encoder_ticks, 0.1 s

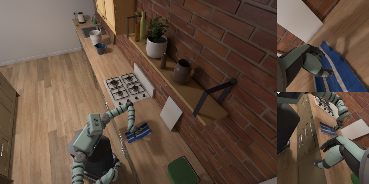R joints 98 84 -63 113 155 -82 -14, 432 -168 146, -1 0 -100, 0 100 0, 40, tips 12 13 104, 18 66 105, 3 66 106. L joints 92 77 -69 126 115 -133 164, 488 271 54, 1 1 -100, -66 -75 -1, 49, tips 13 -8 105, 18 -70 106, 3 -70 105. Torso joints 176. Camera 697 -514 1590, -21 65 -73, 94 34 3
3166,3002,1336,3338,3809,1116,1891,40,12,13,104,18,66,105,3,66,106,3099,2924,1265,3486,3358,533,3919,49,13,-8,105,18,-70,106,3,-70,105,176

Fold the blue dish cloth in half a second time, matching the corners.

3162,3000,1334,3337,3807,1119,1886,40,13,13,104,18,66,105,3,66,106,3053,2955,1261,3534,3311,567,3919,49,13,-8,105,18,-69,106,3,-70,106,178
